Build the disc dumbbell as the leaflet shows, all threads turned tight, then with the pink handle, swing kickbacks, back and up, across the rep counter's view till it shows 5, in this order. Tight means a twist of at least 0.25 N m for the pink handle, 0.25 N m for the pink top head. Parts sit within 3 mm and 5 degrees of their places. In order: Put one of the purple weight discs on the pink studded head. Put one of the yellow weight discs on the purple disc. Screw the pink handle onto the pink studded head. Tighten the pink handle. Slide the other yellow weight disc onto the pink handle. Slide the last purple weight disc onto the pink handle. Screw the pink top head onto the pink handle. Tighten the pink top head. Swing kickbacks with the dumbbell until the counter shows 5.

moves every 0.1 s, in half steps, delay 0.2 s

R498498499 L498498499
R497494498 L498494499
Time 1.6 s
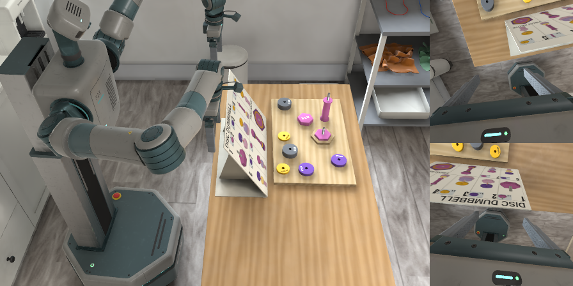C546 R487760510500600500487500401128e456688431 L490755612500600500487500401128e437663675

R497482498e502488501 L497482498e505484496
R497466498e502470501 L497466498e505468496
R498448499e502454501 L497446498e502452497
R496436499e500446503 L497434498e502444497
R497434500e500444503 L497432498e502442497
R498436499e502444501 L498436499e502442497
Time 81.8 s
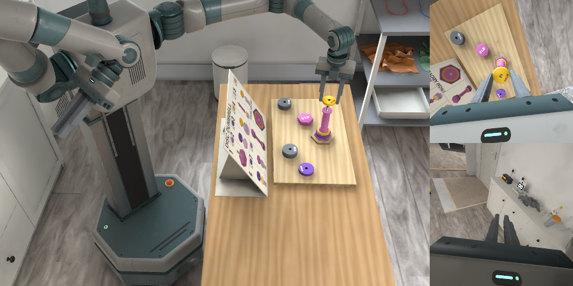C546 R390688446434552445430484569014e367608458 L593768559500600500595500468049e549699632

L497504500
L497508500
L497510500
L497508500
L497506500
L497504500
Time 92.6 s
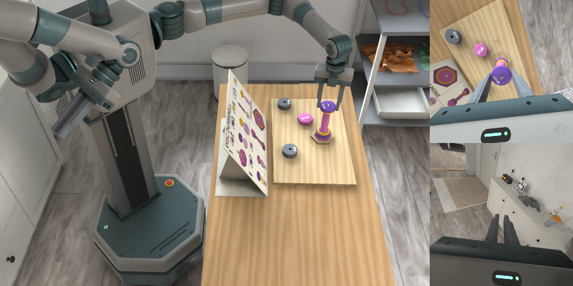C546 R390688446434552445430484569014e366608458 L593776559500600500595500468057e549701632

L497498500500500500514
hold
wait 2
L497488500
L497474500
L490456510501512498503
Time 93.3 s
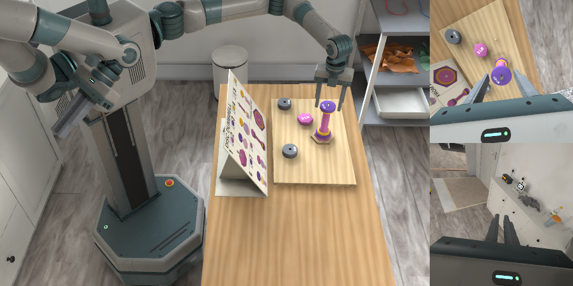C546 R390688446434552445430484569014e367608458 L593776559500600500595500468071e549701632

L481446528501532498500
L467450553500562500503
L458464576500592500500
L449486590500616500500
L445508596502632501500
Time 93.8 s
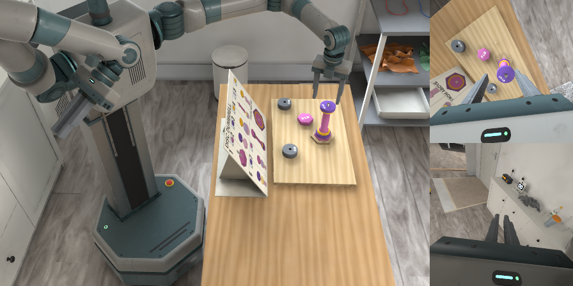C546 R390688446434552445430484569014e367608458 L590768565500600500583500444076e546699640

L448530588502640501500
L456556575502644501500
L466578555502644501503
L477596533502644501500
L487604518502646501500
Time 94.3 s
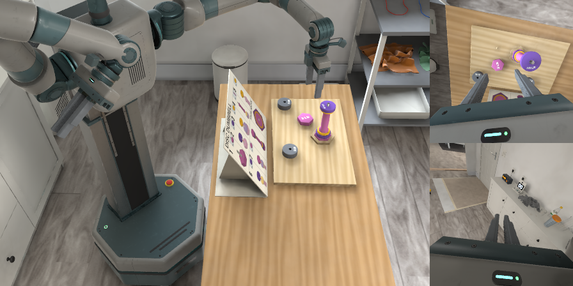C546 R390688446434552445430484569014e367608458 L581775581501600500504500400079e538700655

L494610508500646500500
L495602504500638500500e512514484
L496590502500626500500e513514480
L496568502500602500500e512510481
L497546500500574500500e508510486
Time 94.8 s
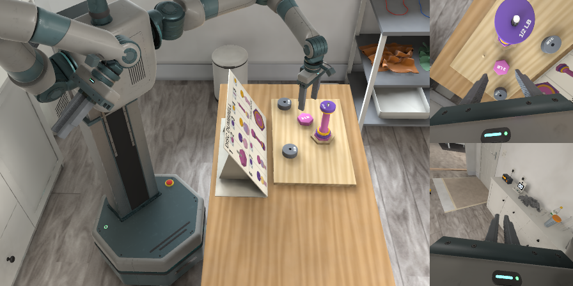C546 R390688446434552445430484569014e367608458 L579796584500600500421500439079e539702654

L497526500498546499500e507504490
L497512500498524499500
hold
hold
hold
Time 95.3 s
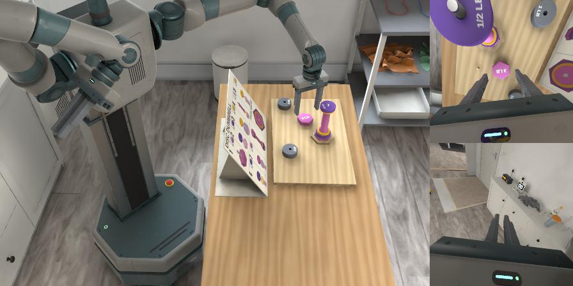C546 R390688446434552445430484569014e366608458 L579802584500600500405500470079e539703653

hold
L498516499
L497536500
L497558500
L499566502
L497556500
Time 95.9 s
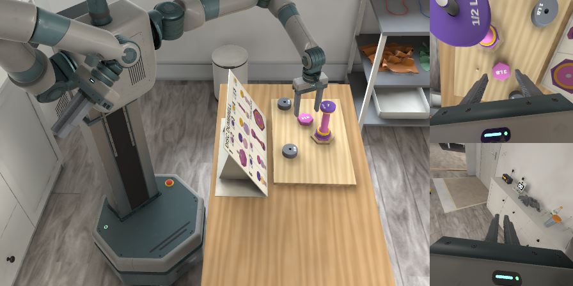C546 R390688446434552445430484569014e366608458 L579807584500600500405500470079e540704651

L497538500501500498489
L497520500
hold
hold
L498500499500500500460
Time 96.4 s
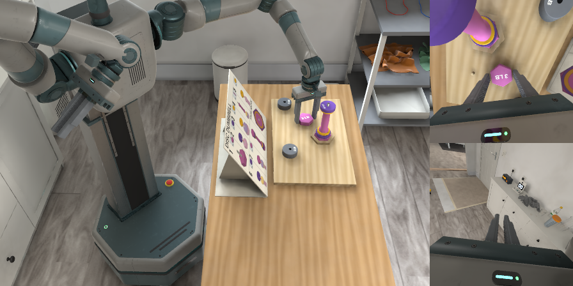C546 R390688446434552445430484569014e366608458 L579815584500600500405500470068e542707648

L498500499500500500460
L497500500500500500490
L497500500500500500490
L497496500500496500490
L497482500500478500500
L497460500500454500500
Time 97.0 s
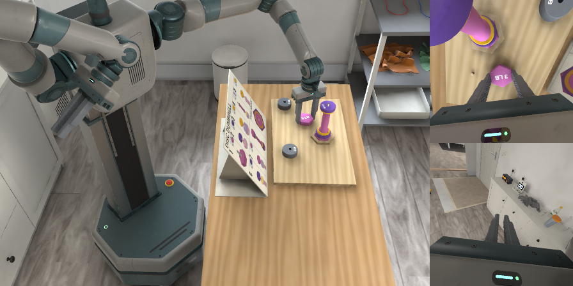C546 R390688446434552445430484569014e367608458 L579815584500600500405500469057e542707648

L498424499498420499500
L498394499498394499500
L497374500500374500500
L496366499500364500500
L500364497500358500500
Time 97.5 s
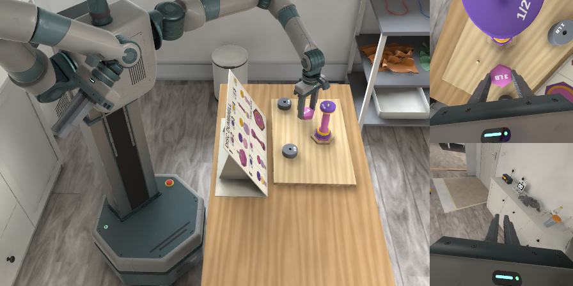C546 R390688446434552445430484569014e366608458 L579802584500600500433500426057e539703653

L502364491500354500500
L511370476500354500500
L521380456500354500500
Re504500498 L535400431500354500500e540486435
L547422412500354500500e549486412
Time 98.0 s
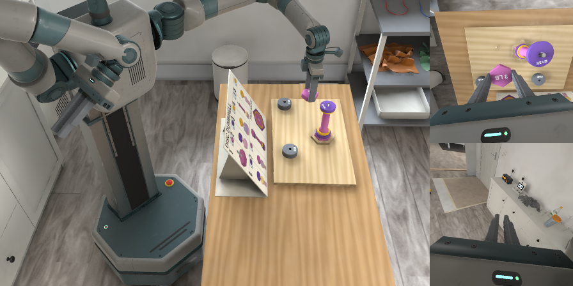C546 R390688446434552445430484569014e366608458 L581776581500600500525500403057e539700654

L551442403498366499500
L550460405500382497500
L539476422500412497500
L528490441500438497500
L515504466
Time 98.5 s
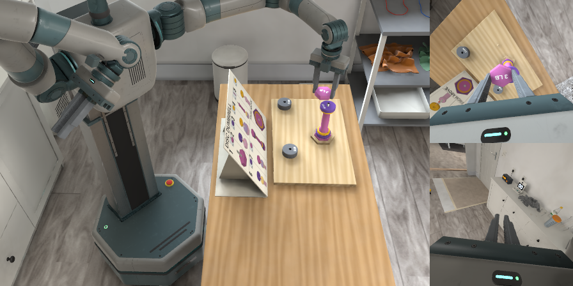C546 R390688446434552445430484569014e367608458 L591765563500600500590501457057e548698637

L505512484498484499500
L501512496
L498508499
hold
hold
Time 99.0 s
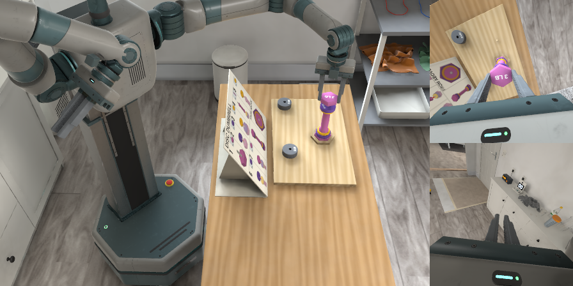C546 R390688446434552445430484569014e366608458 L593768559500600500596500471057e549699633

hold
hold
L497500500
L496504499
L496508499
L496510499
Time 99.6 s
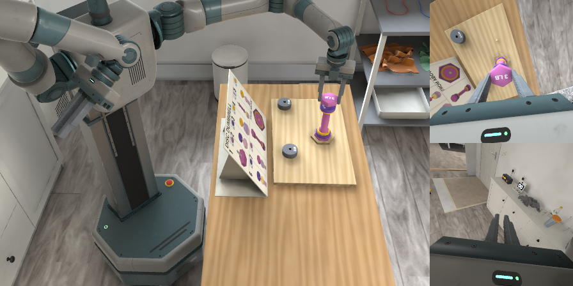C546 R390688446434552445430484569014e366608458 L593768559500600500596500471057e549699633

L497510500
L497508500
L497504500
hold
hold
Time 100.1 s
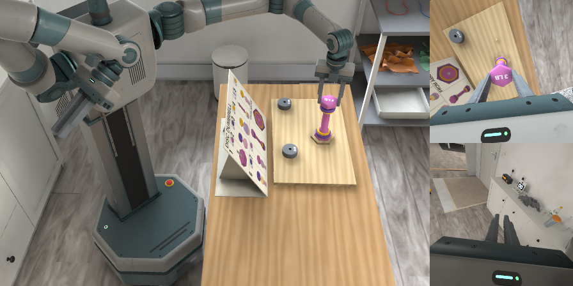C546 R390688446434552445430484569014e366608458 L593771559500600500596500471058e549700632

L497498500501546498500
L497498500501592498500e504494495
L497498500500630500500
L499498502500644500500
L499498502500650500500
L499498502500652500500
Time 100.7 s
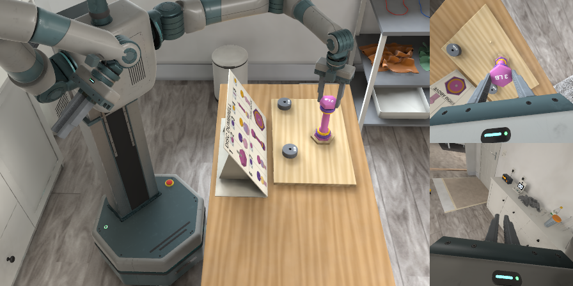C546 R390688446434552445430484569014e366608458 L593771559500600500572500430058e549700632

L497498500500652500500
L497498500500652500500e502500494
L497498500500652500500
L497498500500654500500
L497498500500654500500e502496497
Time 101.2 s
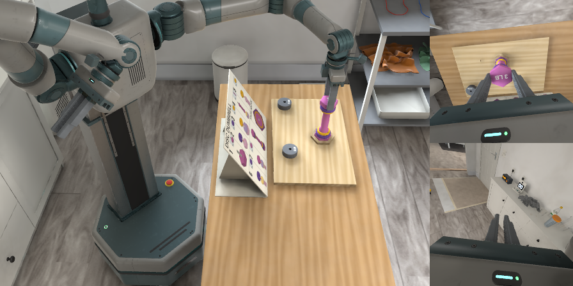C546 R390688446434552445430484569014e367608458 L593771559500600500477500403058e549700632

L497498500500654500500
L497498500500652500500
L498498499500652500500
L498498499500652500500
L498498499500652500500e503500492
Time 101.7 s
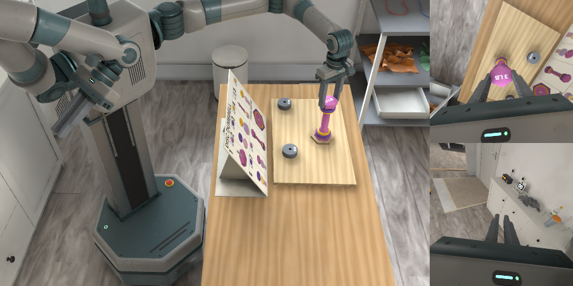C546 R390688446434552445430484569014e366608458 L593771559500600500404500471058e549700632

L497498500500654500500
L497498500500654500500
L497498500500654500500e504496495
L497498500500652500500
L497498500500652500500
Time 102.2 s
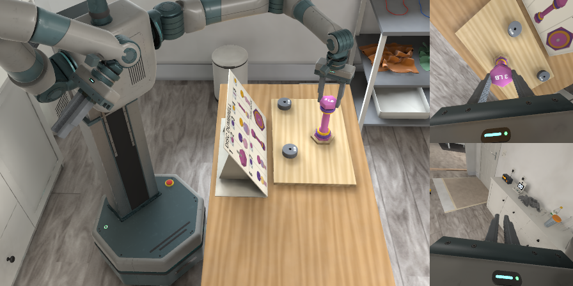C546 R390688446434552445430484569014e367608458 L593771559500600500427500568058e549700632

L497498500500652500500
L497498500500652500500
L496498499500654500500e503500492
L497498500500650500500
L497498500501616498500
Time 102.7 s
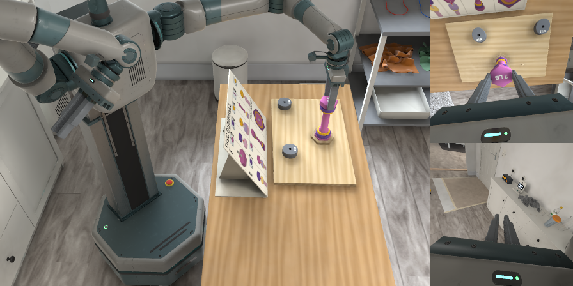C546 R390688446434552445430484569014e366608458 L593771559500600500521500598058e549700632

L497498500501570498500
hold
hold
hold
hold
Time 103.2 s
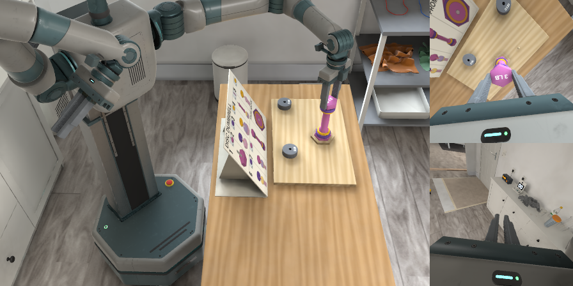C546 R390688446434552445430484569014e366608458 L593771559500600500574500568057e549700632

L497498500500454500517
L497500500500408500500
L497498500501370498500e502496497
L497498500501356498500
L497496500501350498500
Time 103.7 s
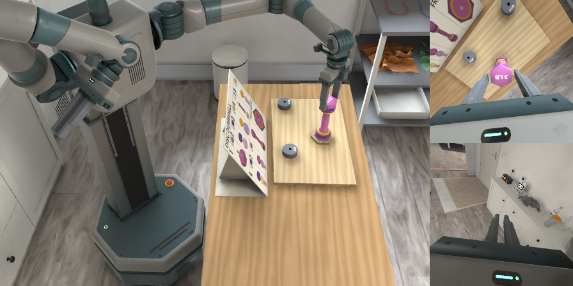C546 R390688446434552445430484569014e366608458 L593771559500600500553500585074e549700632

L497496500500348500500
L497496500500348500500
L497498500500348500500e502500494
L497498500500348500500
L497498500500348500500
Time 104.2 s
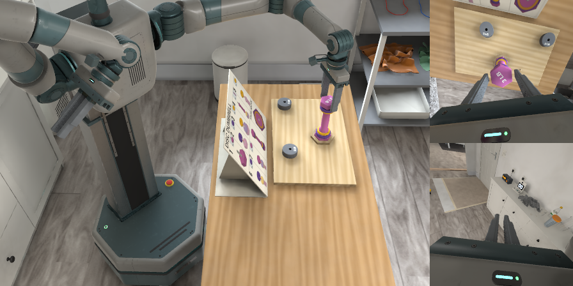C546 R390688446434552445430484569014e366608458 L593771559500600500455500589074e549700632

L496498499501348498500
L497496500501348498500e502496497
L496496499501348498500
L497496500498348499500
L497496500498348499500
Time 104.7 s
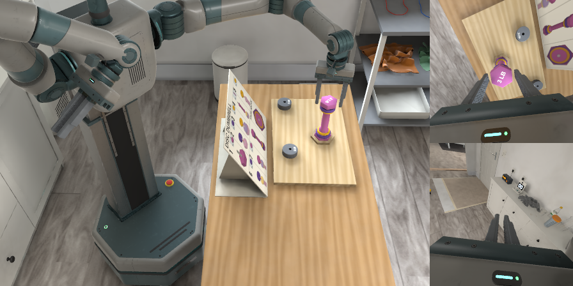C546 R390688446434552445430484569014e366608458 L593771559500600500400500507074e550700632

L497498500500348500500
L497498500500346500500e503500492
L497498500500346500500
L497496500500348500500
L497496500498348499500
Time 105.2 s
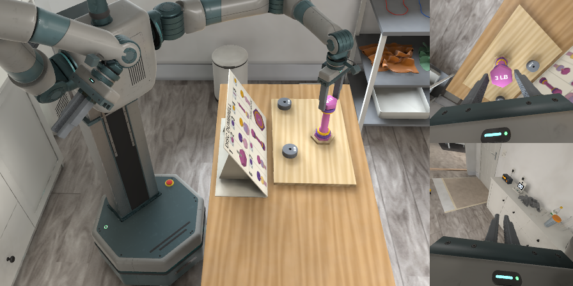C546 R390688446434552445430484569014e366608458 L593771559500600500444500417074e549700632

L497496500498348499500e502496497
L497498500500348500500
L496498499500348500500
L496498499500348500500
L497498500500348500500
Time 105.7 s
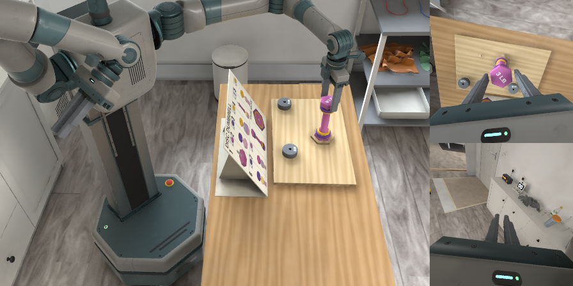C546 R390688446434552445430484569014e366608458 L593771559500600500543500410074e550700632

L497496500498348499500
L497496500501348498500e501496498
L497496500501380498500
L497496500500426500500
hold
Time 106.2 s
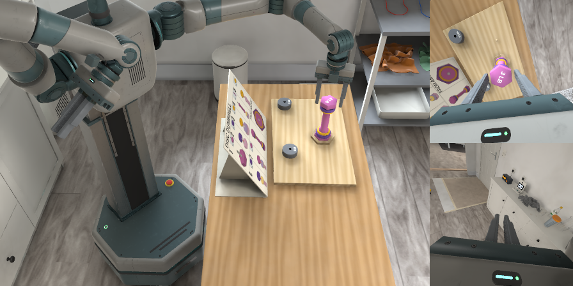C546 R390688446434552445430484569014e366608458 L593771559500600500600500490074e550700632

L497498500498488499500
hold
hold
hold
L497496500500546500460
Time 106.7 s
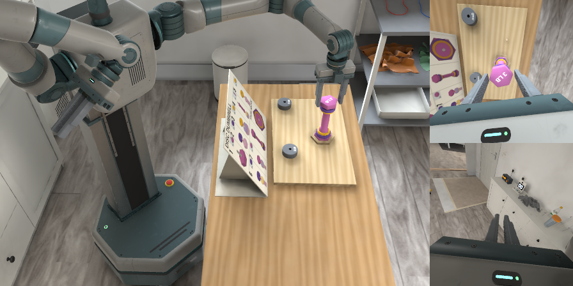C546 R390688446434552445430484569014e366608458 L593771559500600500599500513074e549700632

L497496500500592500460
L497498500500630500490
L497498500500644500490
L497498500500650500490e503500492
L497498500501652498500
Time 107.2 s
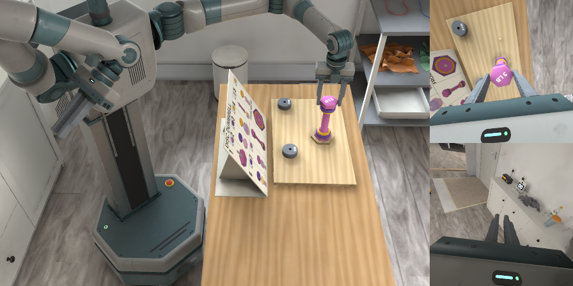C546 R390688446434552445430484569014e366608458 L593771559500600500594500467066e549700632

L497498500501652498500
L497498500501652498500
L497496500500652500500e503498492
L497496500501654498500
L497496500501654498500
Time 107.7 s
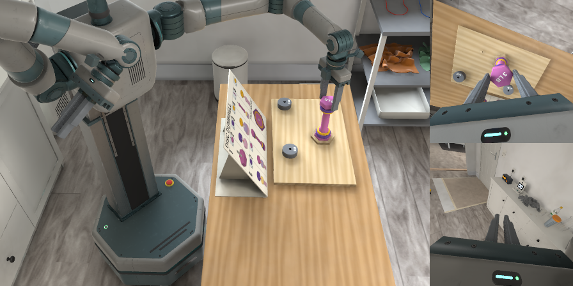C546 R390688446434552445430484569014e367608458 L593772559500600500520500402066e549700632

L497498500501654498500
Re504504498 L497496500501652498500e502496494
L497496500501652498500
L497496500500652500500
L497496500500654500500
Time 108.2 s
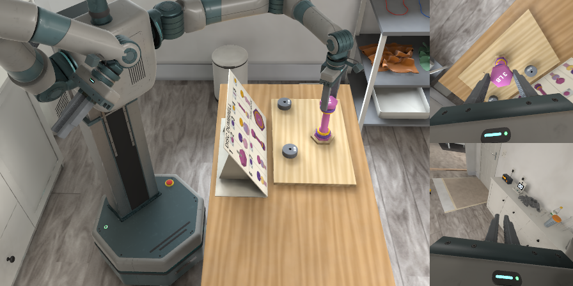C546 R390688446434552445430484569014e367607457 L593772559500600500425500433066e549700632

L497496500500654500500
L497496500500652500500e502496497
L497496500500652500500
L497496500500652500500
L497496500500652500500
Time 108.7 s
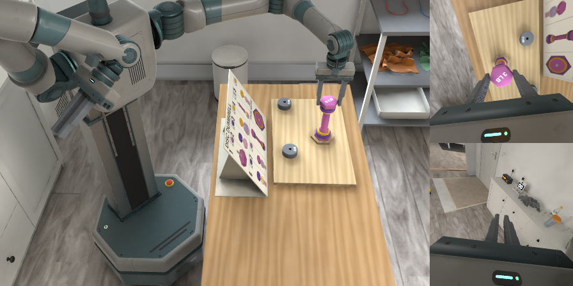C546 R390688446434552445430484569014e366608458 L593772559500600500405500531066e549700632

L497496500500652500500
L497496500500654500500e503500492
L497498500500654500500
L497498500500654500500
L497498500500652500500
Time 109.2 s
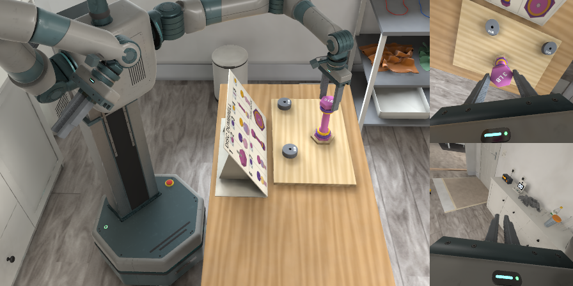C546 R390688446434552445430484569014e366608458 L593772559500600500479500598066e549700632

L497498500500650500500e502496497
L497498500500620500500
L497496500500574500500
hold
hold
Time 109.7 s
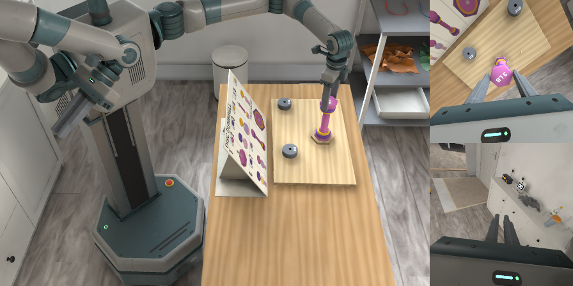C546 R390688446434552445430484569014e366608458 L593772559500600500568500573066e549699632

hold
L497496500500502500500
hold
hold
L497496500500454500510
L497496500500408500509
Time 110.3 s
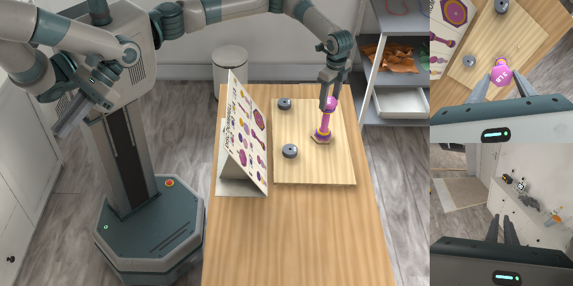C546 R390688446434552445430484569014e366608458 L593772559500600500574500567066e549699632

L497496500500370500500
L497498500500356500500
L497498500500350500500e503500492
L496498499500348500500
L496498499500348500500
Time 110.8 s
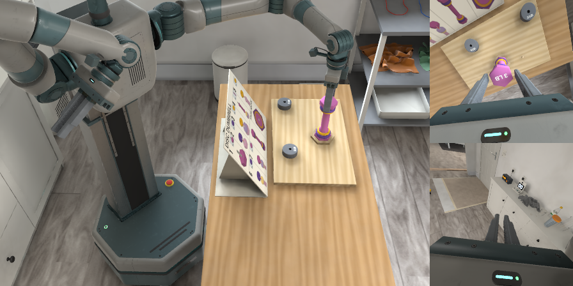C546 R390688446434552445430484569014e366608458 L593772559500600500517500599075e549700632

L496498499500348500500
L497498500501348498500e502496497
L497496500501346498500
L497496500500346500500
L496496502500346500500
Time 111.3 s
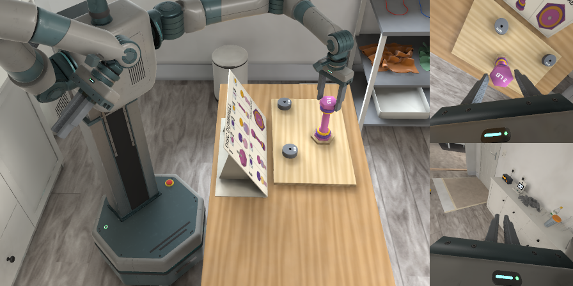C546 R390688446434552445430484569014e366608458 L593772559500600500423500564075e549700632

L496496502500348500500
L497498500500348500500e502500494
L497498500500348500500
L497498500500348500500
L497498500500348500500
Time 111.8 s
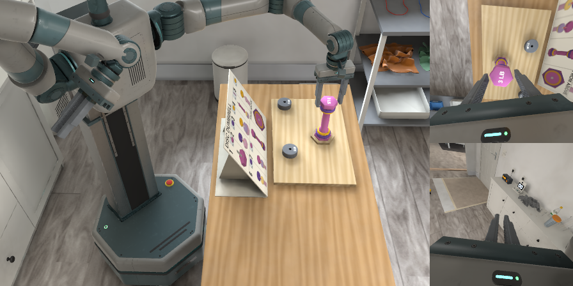C546 R390688446434552445430484569014e367608458 L593772559500600500406500466075e549700632

L497496500500348500500e502498497
L497496500500348500500
L497496500501346498500
L497496500501346498500
L496498499501348498500
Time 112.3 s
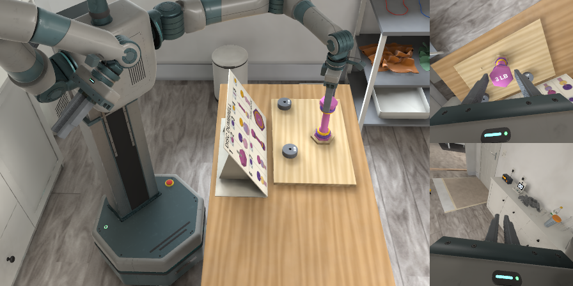C546 R390688446434552445430484569014e366608458 L593772559500600500482500402075e549700632

L496498499498348499500e501498498
L496498499498348499500
L497496500498348499500
L497496500500348500500
L497498500500348500500
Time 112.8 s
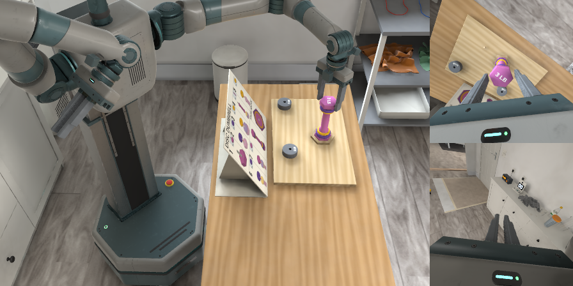C546 R390688446434552445430484569014e366608458 L593772559500600500576500435075e549700632

L497498500500380500500e501498498
L497498500498426499500
hold
L497496500500488500500
hold
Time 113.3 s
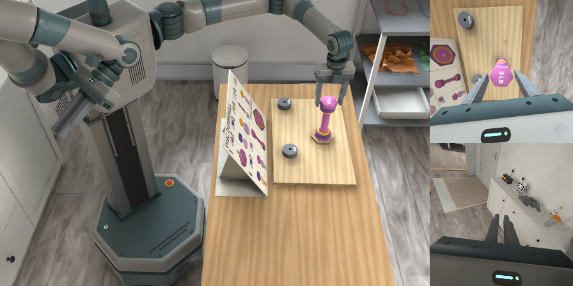C546 R390688446434552445430484569014e366608458 L593772559500600500599500510075e549700632

hold
L497498500501546498460
L497496500501592498460
L497496500500630500460
L497496500500646500490
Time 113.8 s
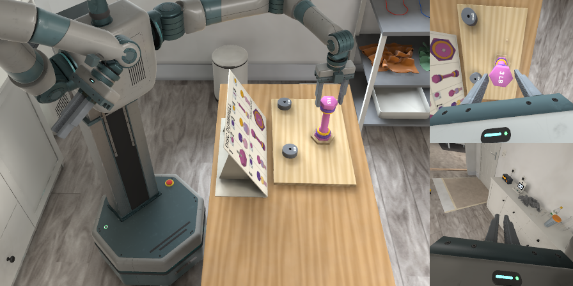C546 R390688446434552445430484569014e366608458 L593772559500600500600500503064e549700632

L497496500500650500490e502494497
L497496500500652500490
L497496500500652500500
L497496500500652500500
L497496500500652500500
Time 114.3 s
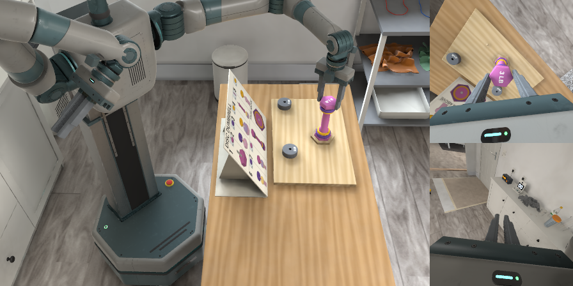C546 R390688446434552445430484569014e366608458 L593772559500600500558500418064e549700632

L497496500500652500500
L497496500500652500500e503500492
L497496500502654501500
L497496500502654501500
L497496500502654501500e503496492
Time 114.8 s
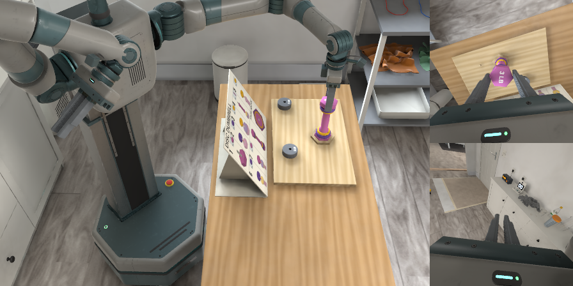C546 R390688446434552445430484569014e366608458 L593772559500600500459500409064e549700632

L497496500500652500500
L497496500500652500500
L497496500500652500500
L497496500500652500500
L497496500500652500500e502496497
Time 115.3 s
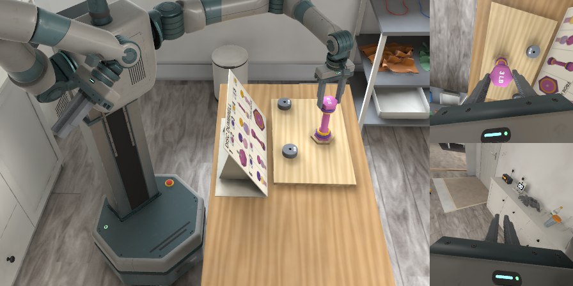C546 R390688446434552445430484569014e366608458 L593772559500600500401500489064e549700632

L497496500500652500500
L497496500500654500500
L497496500500654500500
L497496500500654500500
L497496500500652500500e503500492
